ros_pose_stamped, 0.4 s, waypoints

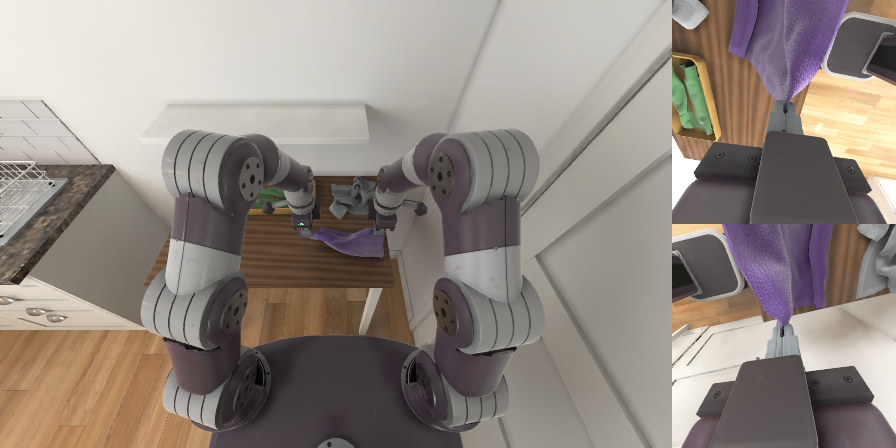R 457 -129 251, 10 1 -99, 99 -1 10, 3. L 460 87 246, 8 -1 -100, -100 2 -8, 5. Base. Head 0 52. Camera 18 0 844, 61 0 -79, 0 -100 0
right_pose: {position: {x: 0.4565, y: -0.1288, z: 0.2505}, orientation: {x: 0.709, y: 0.703, z: 0.039, w: 0.032}}
right_gripper: {position: 0.0035}
left_pose: {position: {x: 0.4604, y: 0.0869, z: 0.2455}, orientation: {x: -0.701, y: 0.712, z: -0.034, w: 0.025}}
left_gripper: {position: 0.0046}
base: {forward: 0.0000, left: 0.0000, turn_left: 0.000}
head: {pan: 0.001, tilt: 0.908}

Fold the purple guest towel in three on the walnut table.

right_pose: {position: {x: 0.4549, y: -0.1250, z: 0.2735}, orientation: {x: 0.702, y: 0.710, z: 0.045, w: 0.034}}
right_gripper: {position: 0.0015}
left_pose: {position: {x: 0.4565, y: 0.0978, z: 0.2712}, orientation: {x: -0.706, y: 0.707, z: -0.040, w: 0.027}}
left_gripper: {position: 0.0023}
base: {forward: 0.0000, left: 0.0001, turn_left: 0.000}
